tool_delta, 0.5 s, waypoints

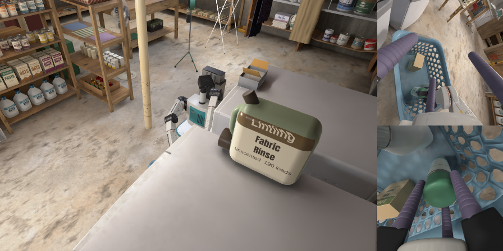R -27 1904 1469, 0 100 0, -18 0 98, 61. L 102 1539 1347, -55 41 -73, -62 -79 2, 116. Camera 2111, 3 65 76, 100 -5 0

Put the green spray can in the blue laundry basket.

R500499528500500500491 L500500500500500500501
